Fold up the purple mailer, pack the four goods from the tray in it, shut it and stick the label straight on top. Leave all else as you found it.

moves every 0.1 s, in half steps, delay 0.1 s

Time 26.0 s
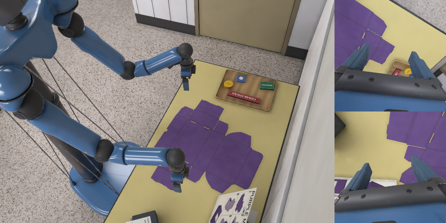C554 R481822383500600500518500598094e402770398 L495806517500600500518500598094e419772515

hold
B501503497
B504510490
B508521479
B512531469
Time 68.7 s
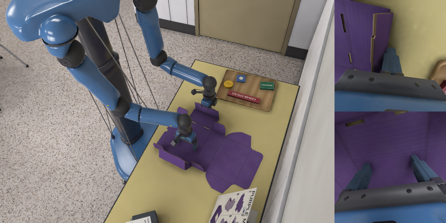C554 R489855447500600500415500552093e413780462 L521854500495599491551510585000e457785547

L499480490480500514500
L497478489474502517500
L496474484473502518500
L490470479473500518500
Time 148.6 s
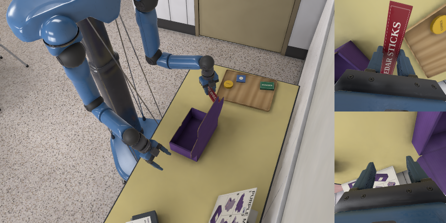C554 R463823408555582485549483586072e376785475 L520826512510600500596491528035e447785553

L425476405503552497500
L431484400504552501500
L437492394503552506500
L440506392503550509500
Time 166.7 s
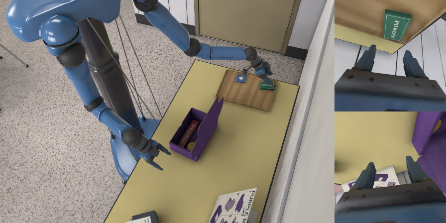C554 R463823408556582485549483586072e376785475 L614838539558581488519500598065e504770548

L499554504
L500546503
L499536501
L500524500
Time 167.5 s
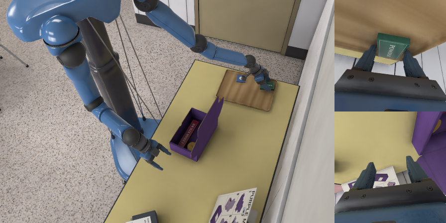C554 R463823408555582485549483586072e376785475 L615852540557581489518500598065e511765548

L499498499501500499497
hold
hold
hold
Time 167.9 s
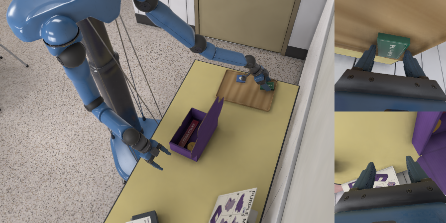C554 R463823408555582485549483586072e376785475 L614851540558581490518499598065e510766547

L500500500499500501497
L500500500499500501497
hold
L499500501500500500497
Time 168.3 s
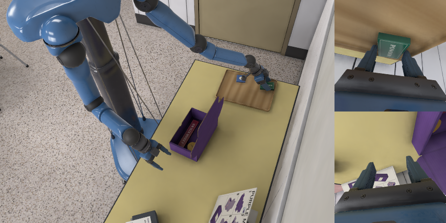C554 R463823408555582485549483586072e376785475 L614852540557581490518500598059e511765547

hold
L500498500501500499497
L500498500
L500500500500500500497
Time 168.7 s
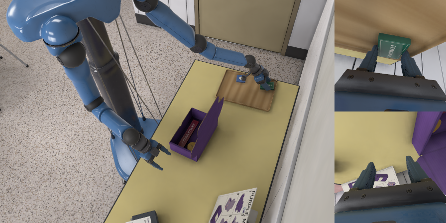C554 R463823408555582485549483586072e376785475 L614851540558581490518499598054e510766547

hold
L500500500500500500497
hold
L500500500500500500497
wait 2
L496472496
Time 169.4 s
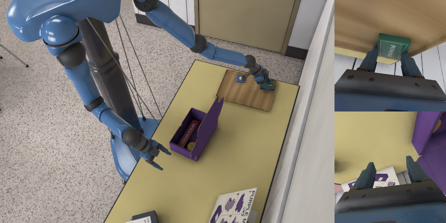C554 R463823408556582485549483586072e376785475 L614852540558581490518499598054e511765547

L490446487499502499500
L468444464497506497500
L444454443496508499500
L418468438497506500500
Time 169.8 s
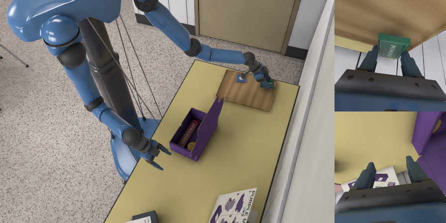C554 R463823408555582485549483586072e376785475 L609842535558580487521501598054e496775546

L399480442500504500500
L388486453501502501500
L383484463
L379484467503500503500
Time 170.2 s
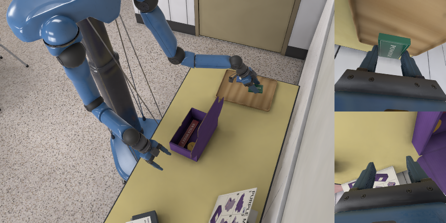C554 R463823408555582485549483585072e376785475 L587837523557581486523501597054e472783545

L379482470504500504500
L380480468504500504500
L382480464504500504500
L383478460504502504500
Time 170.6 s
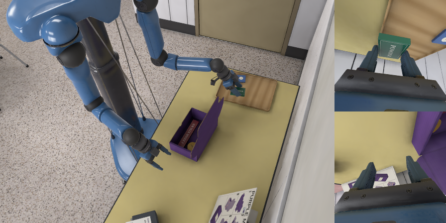C554 R463823408555582485549483586072e376785475 L560833516555583489523498597054e450785550

L385478456503504503500
L391478447503506503500
L396478436501508501500
L405480422500510500500
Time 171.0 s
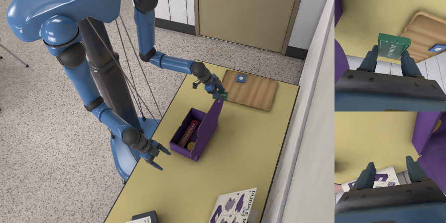C554 R463823408555582485549483586072e376785475 L536827506553584489526496596054e439783560

L418484410499514501500
L437492394497518500500
L455504385496522499500
L474522384494524497500
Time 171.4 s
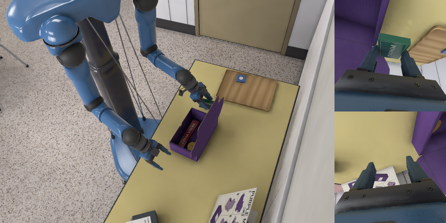C554 R463823408555582485549483586072e376785475 L519824485553583483536496593054e446784561

L489536394493522496500
L497526433494514497500
L499508476497506500500
hold
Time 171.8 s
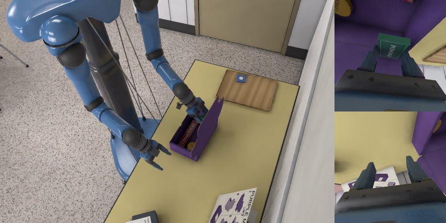C554 R463823408555582485549483585072e376785475 L517830467552581474548498588054e451785555

hold
L499530499499504501500
L499562499
L497572500499504501500
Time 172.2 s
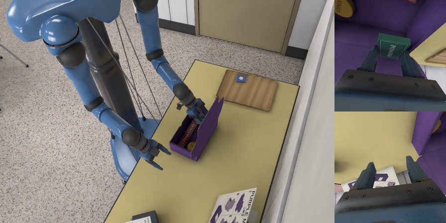C554 R463823408556582485549483586072e376785475 L517834467551581472549499587054e451785555

L497568500
L499556501
L500542500
L500530500
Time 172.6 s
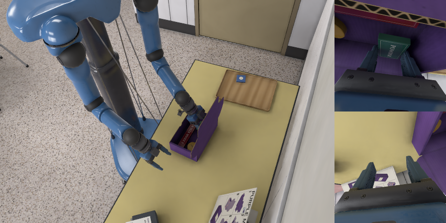C554 R463823408555582485549483586072e376785475 L517848467550581471551500586054e451785554

L500522500
L500512500
hold
hold
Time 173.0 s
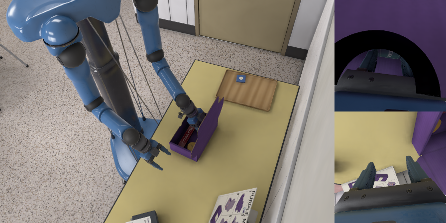C554 R463823408556582485549483586072e376785475 L517852467550581471551500586054e452785553

L499502501500500500510
hold
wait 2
L500500500
hold
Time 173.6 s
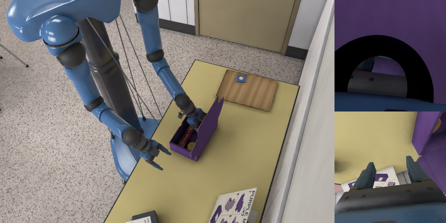C554 R463823408555582485549483586072e376785475 L517852467550581471551500586064e451785553

hold
hold
L500462500
L501422501
L504402507501502501500
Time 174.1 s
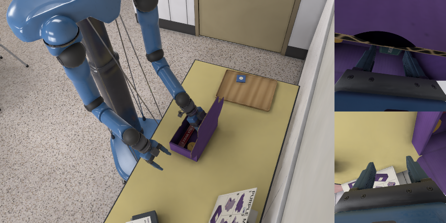C554 R463823408555582485549483586072e376785475 L517844467550581471551500586064e451785555

L511402520504506501500
L529428550508514503500
L545460579513522507500
L556486596515530510500
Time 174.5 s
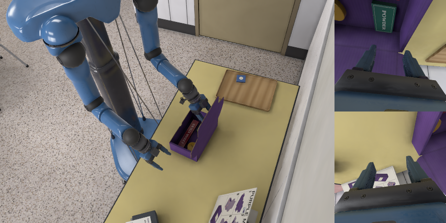C554 R463823408556582485549483586072e376785475 L523828478544585471560497580064e447784557

L562504601517534512500
L565516601520536512500
L566522600520538512500
L571524599518540513500
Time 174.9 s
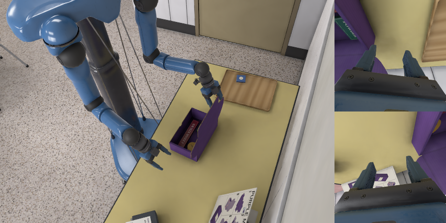C554 R463823408556582485549483586072e376785475 L537831500528592472580494560064e449785551

L572524597517540512500
L575520600518544510500
L576514602520546509500
L576506602521546507500
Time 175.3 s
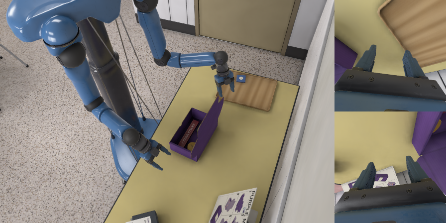C554 R463823408556582485549483586072e376785475 L553835522511597477595496530064e467784547

L573502602523546506500
L570502604523544506500
L569504606524542505500
L565516604523538503500
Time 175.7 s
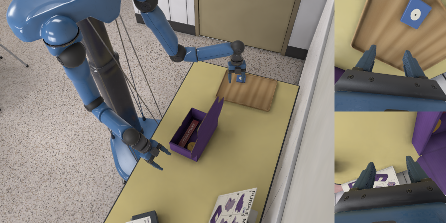C554 R463823408556582485549483586072e376785475 L568835545501600490600498495064e488778549

L558526594520534500500
L533518557513520499500
L512506519506506500500
hold
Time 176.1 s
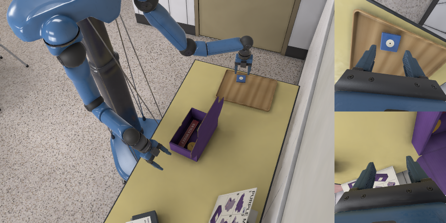C554 R463823408555582485549483586072e376785475 L576839558499600499598501479064e497774552

hold
L499500499501500499500
L500500500
L499514499500500500509
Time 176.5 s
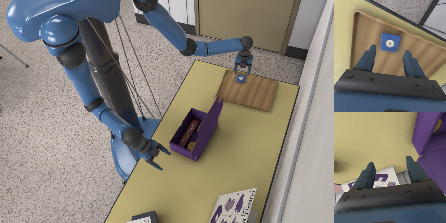C554 R463823408555582485549483586072e376785475 L576839558500600500598500479064e497774552

L497538497501498499500
L496552496
L497550497
L500540497
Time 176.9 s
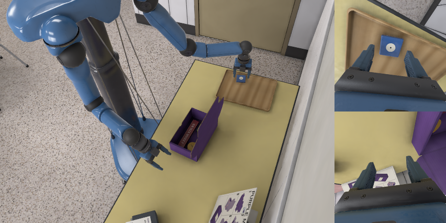C554 R463823408555582485549483586072e376785475 L576849557500600500598500480073e497774552

L500530500
L500520500
hold
hold
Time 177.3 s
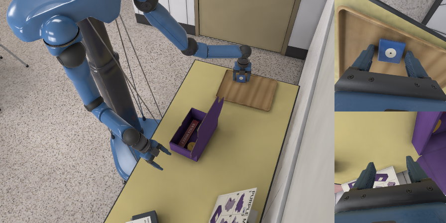C554 R463823408555582485549483586072e376785475 L576854557500600500598500480073e499773552

hold
L499500501500500500497
hold
L500500500
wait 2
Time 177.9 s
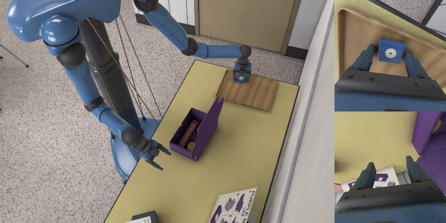C554 R463823408555582485549483586072e376785475 L576854557500600500598500480070e499773552

L499498499500500500497
hold
L500500500500500500497
hold
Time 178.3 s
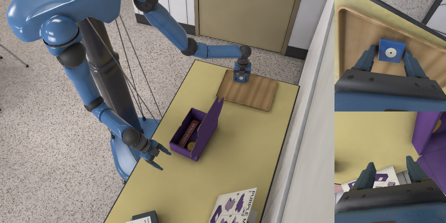C554 R463823408555582485549483586072e376785475 L576854557500600500598500480064e499773552

L500500500500500500497
hold
L499498501500500500497
hold
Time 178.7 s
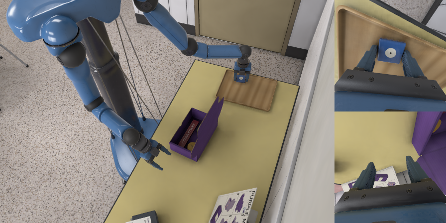C554 R463823408555582485549483586072e376785475 L576854557500600500598500480058e499773552

L500500500500500500497
hold
L500500500500500500497
hold
hold
L500500500500500500497
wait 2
L499474496
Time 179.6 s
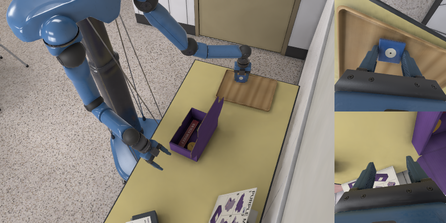C554 R463823408555582485549483586072e376785475 L576854557500600500598500480055e499773552

L492448486
L477444461501504499500
L460450436501508499500
L440464421499508499500
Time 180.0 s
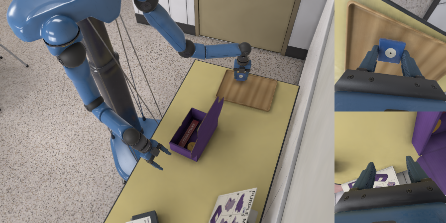C554 R463823408555582485549483586072e376785475 L572844551501600501598499478055e490777548

L424476418497508497500
L411482422494508497500
L405480428494506497500
L404476432493504496500
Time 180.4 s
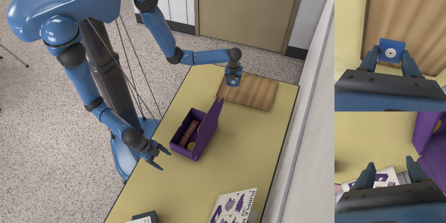C554 R463823408555582485549483585072e376785475 L555838533504600498596496473055e471783546

L405474431492504497500
L408474425493506498500
L414474419496506499500
L421476412497506500500
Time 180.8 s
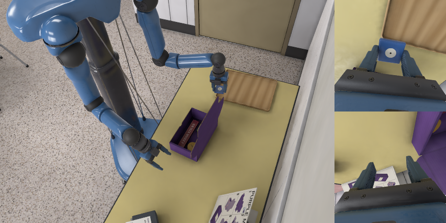C554 R463823408555582485549483586072e376785475 L534832518506600494595492469055e455785548

L429478407499508501500
L437482400500510503500
L442486394501510504500
L449490390503510503500
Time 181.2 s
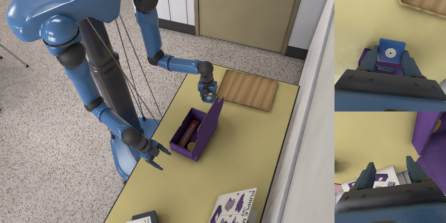C554 R463823408555582485549483586072e376785475 L519828497505600494593493463055e455785548

L454494389503510503500
L459502386504510504500
L467510385506512506500
L472522388506512506500
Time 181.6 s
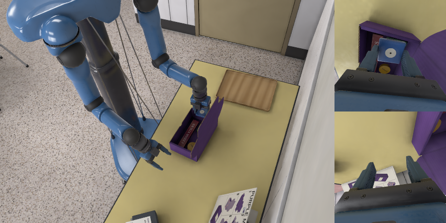C554 R463823408555582485549483585072e376785475 L509828473503600498590496456055e463784535

L476530401504510504500
L485522439503506503500
L496506479
hold
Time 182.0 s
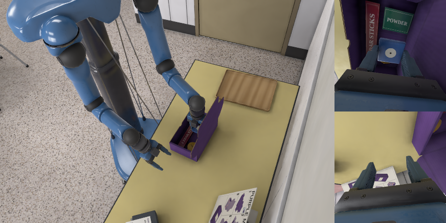C554 R463824408555582485549483585072e376785475 L505832456500600501587500450055e467781525

hold
L500500500
hold
L500500497
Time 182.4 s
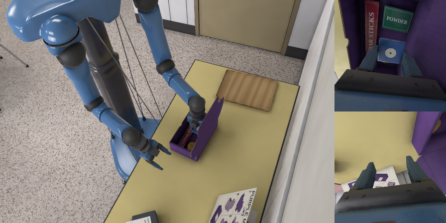C554 R463823408555582485549483586072e376785475 L505832456500600501587500450055e467781525

L500500497
hold
hold
L499530499499500499500
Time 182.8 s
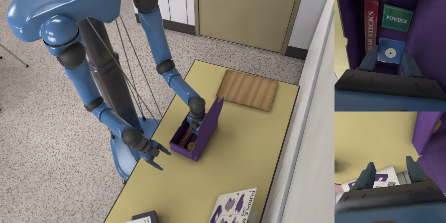C554 R463823408555582485549483586072e376785475 L505833455500600501587500450055e467781525

L497560497
L497568500
L500564500
L500554500
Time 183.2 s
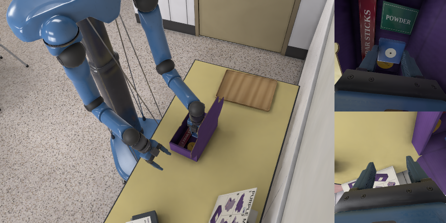C554 R463823408555582485549483586072e376785475 L505845455501600500587500450055e467781525

L500540500
L500528500
L500520500
L500510500
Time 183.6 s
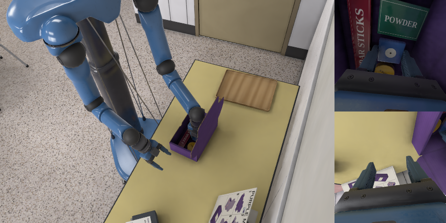C554 R463823408555582485549483586072e376785475 L505854455501600500587500450055e467781524

hold
hold
L500500500500500500510
hold
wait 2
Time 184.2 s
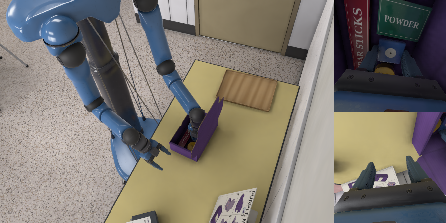C554 R463823408555582485549483586072e376785475 L505854455501600500587500450056e467781524

hold
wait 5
L500498503
hold
hold
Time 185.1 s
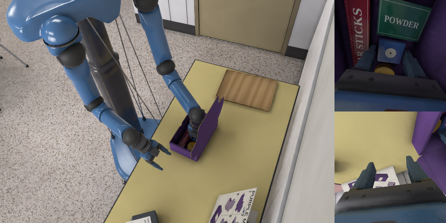C554 R463823408555582485549483586072e376785475 L505854455501600500587500450065e467781524

hold
R516488488497482500500 L500462500
R529478475494464500500 L500424503
R533476471496458501500 L503410514
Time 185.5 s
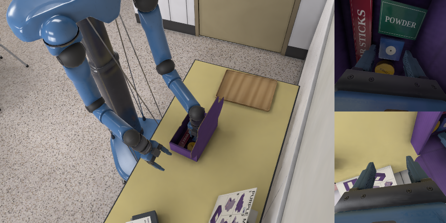C554 R466821406557581491537485592072e380785470 L505846455501600500587499450065e466781526

R533476474494458503500 L507412533
R533474474493458501500 L516430565500496500500
R530474474494458500500 L525454595499494499500
R530472474494460500500 L535468611499492496500
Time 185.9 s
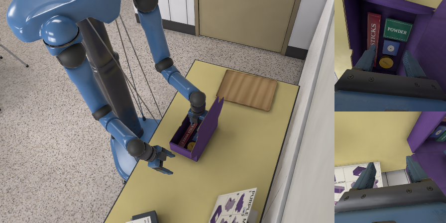C554 R473816399557582506505489599072e391784457 L508830468502600499588498453065e463784535

R532474475493460501500 L546476614499490496500
R530476474494458503500 L560480608499490493500
R530476471496458501500 L573480599497490491500
R530476471494460500500 L589480581497490491500
